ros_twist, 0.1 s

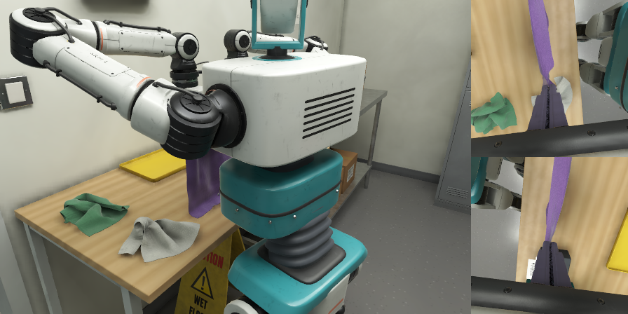R 340 -144 216, -1 0 -100, 98 21 -1, 2. L 292 78 216, -1 0 -100, -98 -21 1, 2. Base. Camera -396 549 536, 68 -63 -38, -68 -73 -1

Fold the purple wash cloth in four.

right_twist: {linear: {x: 0.088, y: 0.011, z: -0.078}, angular: {x: 0.00, y: 0.00, z: 0.00}}
right_gripper: {position: 0.000}
left_twist: {linear: {x: 0.088, y: 0.014, z: -0.077}, angular: {x: 0.00, y: 0.00, z: 0.00}}
left_gripper: {position: 0.001}
cmd_vel: {linear: {x: 0.000, y: 0.000}, angular: {z: 0.00}}
